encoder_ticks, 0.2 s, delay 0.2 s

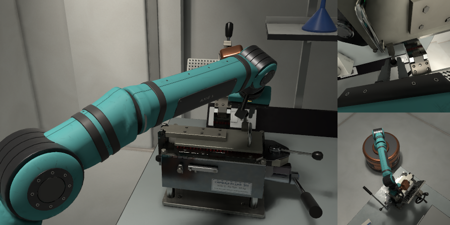R joints -7 30 59 25 66 -43, 1019 211 1009, 37 44 -82, -72 70 5, 18. Camera 337 -454 1435, 48 78 -41, 85 -53 -2
1966,2385,2716,2337,2800,1561,18

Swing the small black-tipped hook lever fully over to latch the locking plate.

1965,2384,2718,2326,2791,1570,36
